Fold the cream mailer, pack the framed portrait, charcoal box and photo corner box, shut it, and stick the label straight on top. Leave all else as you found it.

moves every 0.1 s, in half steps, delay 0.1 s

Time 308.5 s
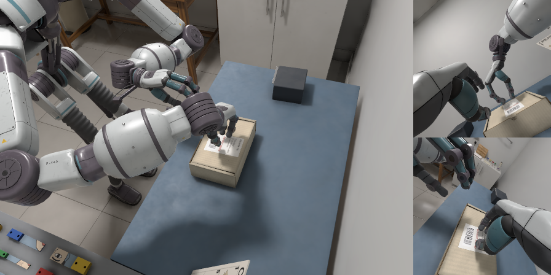C550 R492693408501600500553500585025t521535653i530580655m506581654e375650349 L467678433576558469448582525056t521480653i530404655m506404655e460706556

R518520497
R521524496
R516522496
R508518498
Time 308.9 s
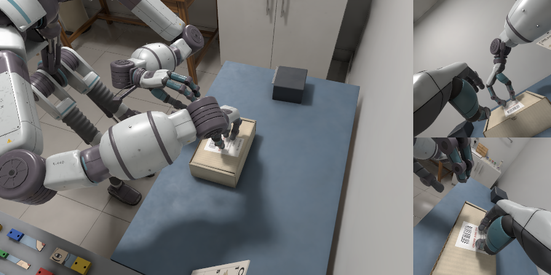C550 R495696407500600500552500585025t521535653i530580655m506581654e377651351 L468678433576558470448582525056t521480653i530404655m506404655e459706556

R502516501
R499510502
hold
R498508499500500500500
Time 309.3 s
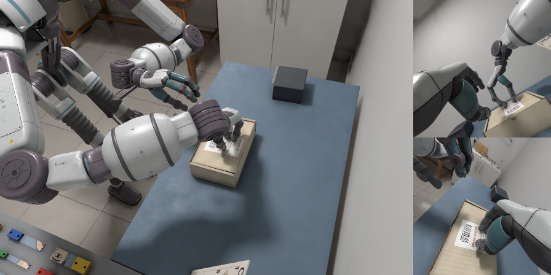C550 R496698407501600500553499585025t521535653i530580654m506580654e378653351 L467678433576558470448582525056t521480653i530404655m506404655e460706556

Ri500501500
Rm500501501
hold
R500510500t501500501
R500512500
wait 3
R497500501
